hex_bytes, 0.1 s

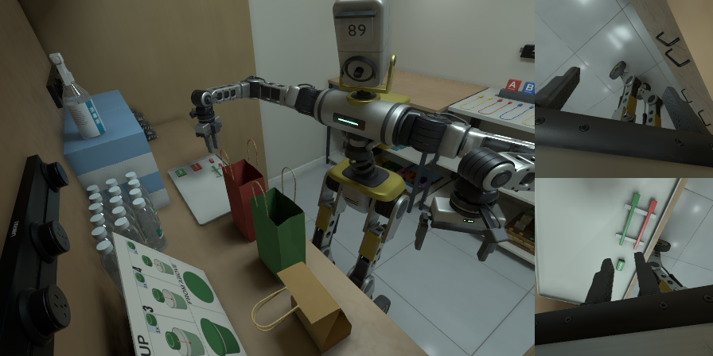R -272 530 1001, 1 100 -1, 45 1 89, 29. L 353 502 397, 0 100 0, -95 0 32, 110. Base. Camera 1574, -5 57 82, 100 9 0

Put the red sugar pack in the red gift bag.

8A98728628068008EABD7800800800800800800000800800800
